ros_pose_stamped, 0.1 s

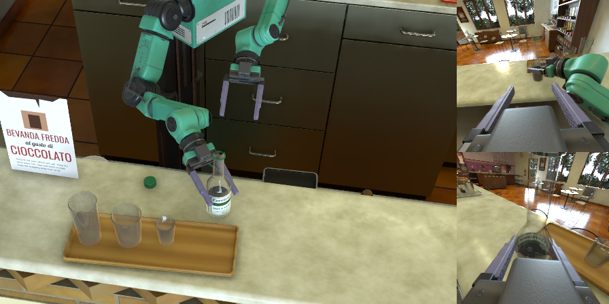R 621 -514 71, 90 -26 -34, -28 -96 0, 63. L 503 -324 154, 53 -76 -38, -82 -58 0, 80. Camera 1348 -1289 1328, -47 51 -72, 73 69 2
right_pose: {position: {x: 0.6212, y: -0.5139, z: 0.0710}, orientation: {x: 0.812, y: -0.113, z: 0.567, w: 0.081}}
right_gripper: {position: 0.0633}
left_pose: {position: {x: 0.5026, y: -0.3240, z: 0.1542}, orientation: {x: 0.736, y: -0.383, z: 0.496, w: 0.256}}
left_gripper: {position: 0.0800}

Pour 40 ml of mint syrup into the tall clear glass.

right_pose: {position: {x: 0.6211, y: -0.5138, z: 0.0716}, orientation: {x: 0.812, y: -0.113, z: 0.567, w: 0.081}}
right_gripper: {position: 0.0531}
left_pose: {position: {x: 0.5025, y: -0.3239, z: 0.1543}, orientation: {x: 0.736, y: -0.383, z: 0.496, w: 0.256}}
